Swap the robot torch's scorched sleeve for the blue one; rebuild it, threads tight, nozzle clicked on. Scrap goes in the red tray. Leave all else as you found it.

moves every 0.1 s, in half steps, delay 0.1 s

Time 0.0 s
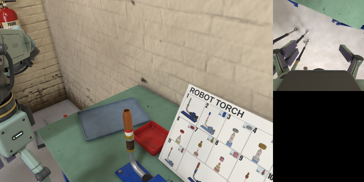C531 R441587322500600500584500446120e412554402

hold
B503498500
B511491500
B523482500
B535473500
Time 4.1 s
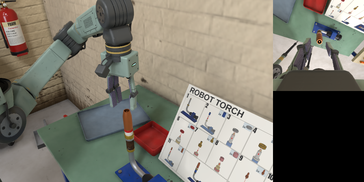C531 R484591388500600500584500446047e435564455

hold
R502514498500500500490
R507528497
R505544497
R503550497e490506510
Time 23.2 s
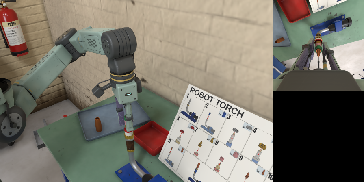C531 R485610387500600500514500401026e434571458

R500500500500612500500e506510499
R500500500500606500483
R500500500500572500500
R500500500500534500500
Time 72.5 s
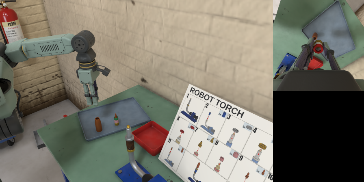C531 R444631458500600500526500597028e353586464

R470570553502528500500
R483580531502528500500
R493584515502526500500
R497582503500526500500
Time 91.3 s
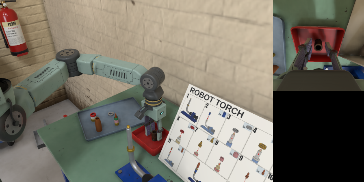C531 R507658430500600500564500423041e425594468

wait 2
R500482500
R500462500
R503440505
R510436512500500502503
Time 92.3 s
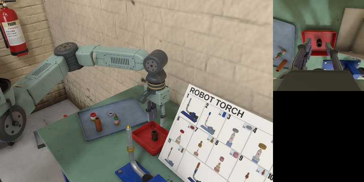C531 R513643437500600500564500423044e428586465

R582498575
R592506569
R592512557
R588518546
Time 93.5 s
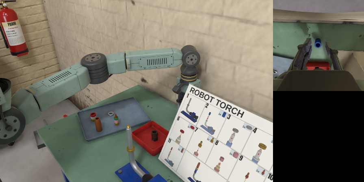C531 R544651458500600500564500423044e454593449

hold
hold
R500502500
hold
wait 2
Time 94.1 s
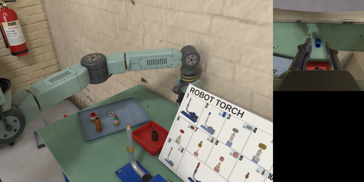C531 R544651458500600500564500423044e454593449

R493508494
R486518491
R487530493
R494534499
R498530500
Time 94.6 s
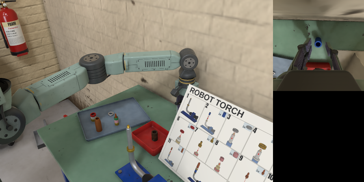C531 R542656457500600500564500423044e451595452

R498520500
hold
hold
hold
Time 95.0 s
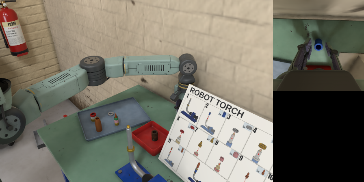C531 R542659457500600500564500423044e451597452

R502500500500500500469
hold
hold
hold
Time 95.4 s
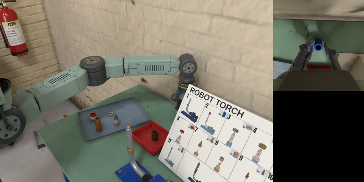C531 R542659457500600500564500423029e451597452

hold
hold
hold
hold
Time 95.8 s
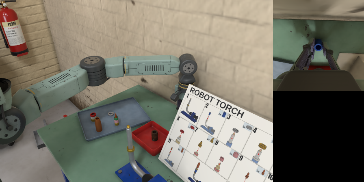C531 R542659457500600500564500423023e451597452

hold
hold
R500482500
R498460500
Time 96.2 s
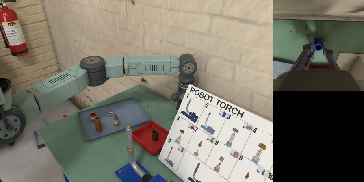C531 R542658457500600500564500423023e451596452

R495430497
R487410493
R470400485
R451404479
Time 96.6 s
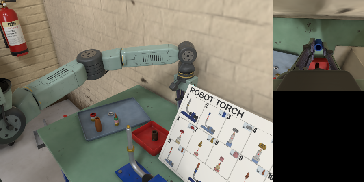C531 R539641455501600500564500423023e448587453

R435412472
R424420465
R421426458
R425430451
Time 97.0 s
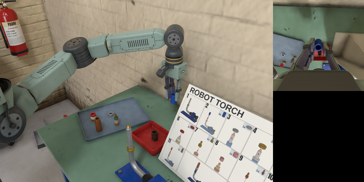C531 R524624448501600501564500423023e435578460

R430434438
R434440426
R442446416
R448454411
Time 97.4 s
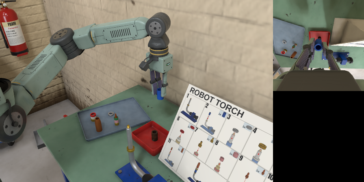C531 R511612434501600501564500423023e427570462

R453458404
R456462400
R459462397
R457464397
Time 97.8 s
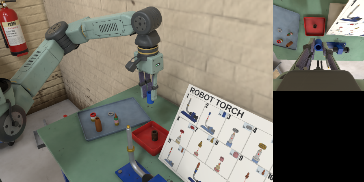C531 R501603414501600501564500423023e426564459

R452472400
R446478400
R445488412
R451498432
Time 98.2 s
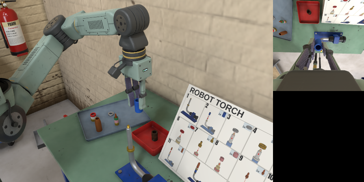C531 R491598394501600501564500423023e428558455

R463512453
R476524468e513520505
R489528483e518534510
R497526495e519534508
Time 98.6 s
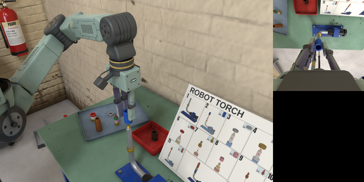C531 R485602387500600500564500423023e430560456

R500516500e509520506
R500508500e503510503
hold
hold
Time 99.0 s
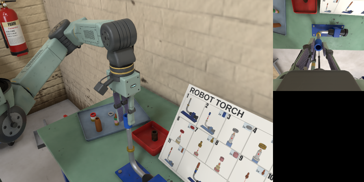C531 R485605387500600500564500423023e431563457

R500500500
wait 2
R500502500
R500506500
R500508500
R500510500
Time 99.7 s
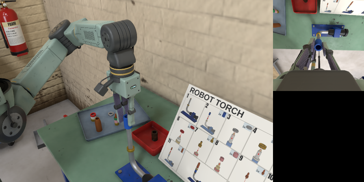C531 R485606387500600500564500423023e431564457

R500510500
R500510500
R500506500
hold
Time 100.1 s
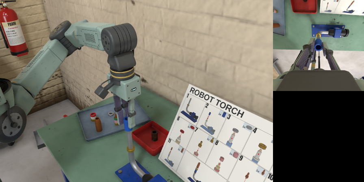C531 R485608387500600500564500423023e431564457

hold
R500516500
R500532500
R500548500
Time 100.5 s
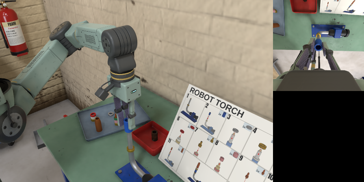C531 R485611387500600500564500423023e431566458

R500552500
R500554500
R500550500
R500540500
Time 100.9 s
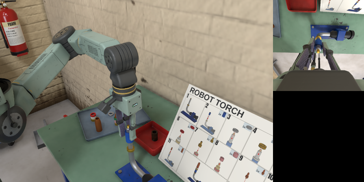C531 R485621387500600500564500423023e432570459

R500532500
R500520500
R500514500500500500518
hold
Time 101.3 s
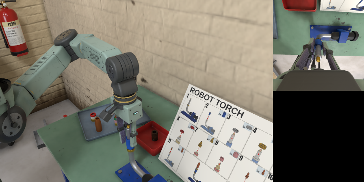C531 R485627387500600500564500423024e432573460

R500502500
hold
hold
hold
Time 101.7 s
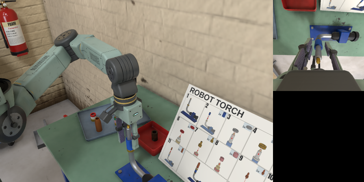C531 R485627387500600500564500423041e432573460

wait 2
R500482500500496500500
R500460500500492500500
R500438500500490500500
R500428500500488500500
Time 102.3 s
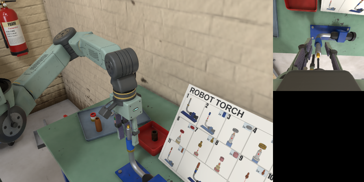C531 R485620387500600500567500426041e431569459

R500424500500486500500
R499432504500486500505
R495450515500488502500
R489468530500488502500
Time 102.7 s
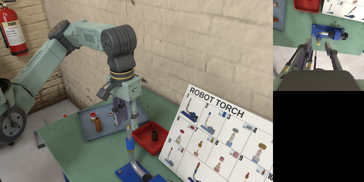C531 R485606388500600500574500432046e429563457

R484486554500486500500
R478498575500486500500
R472512594500486500500
R468522602500488500500
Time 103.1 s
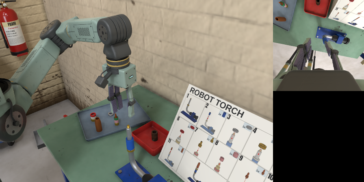C531 R480605403500600499580499440046e417566464

R468532602502488500500
R468538602502486502500e414530527
R467542603502486502500e403506514
R468542602502488500500e404504508
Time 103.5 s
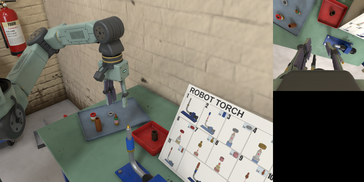C531 R474612424500600499585500448046e398572469

R468540602502488500500
R468542602500486500500
R467544603500486500500
R468544602502486500500e433514496
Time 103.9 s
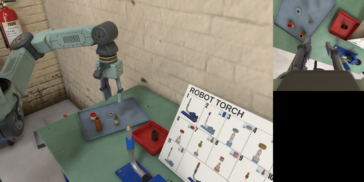C531 R467621445500600499590500456046e382578471

R468542600502486500500e439494489
R468540602502486500500e445502490
R470544594502488500500e458520495
R473552586502488500500
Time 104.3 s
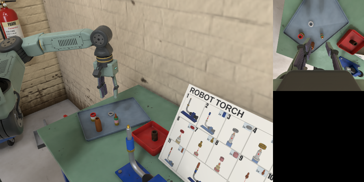C531 R460630466500600499594500465046e371580469

R481566568502486500500
R488580545500486498500
R493588523500486498500
R496582507502488500500
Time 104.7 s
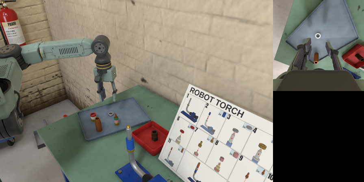C531 R457646476500600499597500474046e367588470

R500560498502492500500
R502536498502494500500
R500516500
R500508500
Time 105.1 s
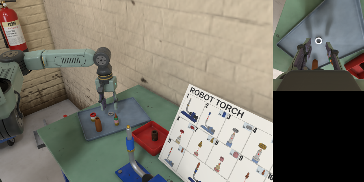C531 R457655476499600500598501479046e367592470

hold
hold
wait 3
R500512498
R502524498
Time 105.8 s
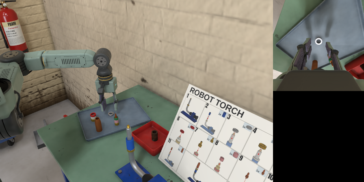C531 R457656476500600500598500479046e367593470

R502530498
R500528500
R500522500
R500514500
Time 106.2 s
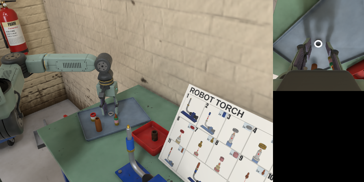C531 R457662476500600500598500479046e368595470

hold
R500502500
R500500500500500500471
hold
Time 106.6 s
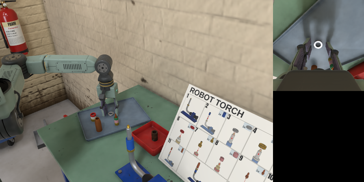C531 R457663476500600500598500479046e368596470

hold
hold
hold
hold
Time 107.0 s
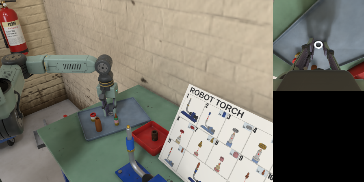C531 R457663476500600500598500479027e368596470

hold
hold
hold
hold
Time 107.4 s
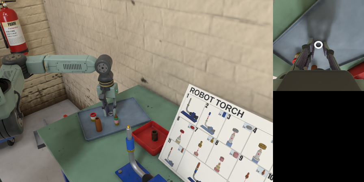C531 R457663476500600500598500479026e368596470

R500482500500496500500
R500462500500492500500
R500434500500488500500
R500414500500484500500
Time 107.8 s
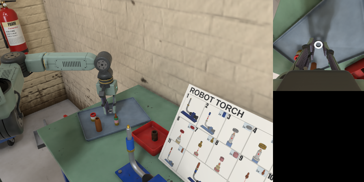C531 R457655476500600500599500484026e367592470

R501406494500482500500
R506410483498482500500
R512422462498484500500
R519436443500484500500
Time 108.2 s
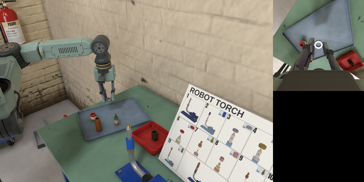C531 R459637472500600500600500496026e368582469

R525446423500484500500
R530452410500484500500
R531456402498482502500
R531456404498482502500
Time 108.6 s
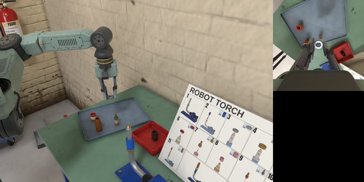C531 R464626455500600501600500508026e375573468

R531454402498484500500
R529456402500484500500
R529456402498484500500e562476497
R531456402498482500500e572488499
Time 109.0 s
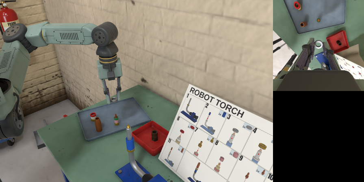C531 R470617435500600501598500520026e386565467

R531456402498482500500e575482494
R531456404500484500500e582484489
R531456402500484500500e583480483
R532460400498482500500e589484478
